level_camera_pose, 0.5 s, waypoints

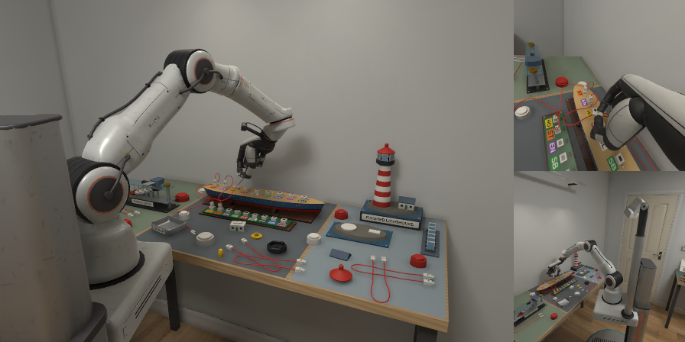R -67 414 1294, -32 95 -6, -32 -5 95, 0, tips 25 51 153, 26 80 157, 9 64 89, -14 61 79, -31 59 72. Base. Camera 534, -1 29 96, 100 2 0
R483603573468595494468495595000t500500500i500500500m500500500r500500500l500500500 B500500500

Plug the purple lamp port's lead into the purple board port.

R485615578466593489469500595000t501504499i501495498l501500500 B500499500
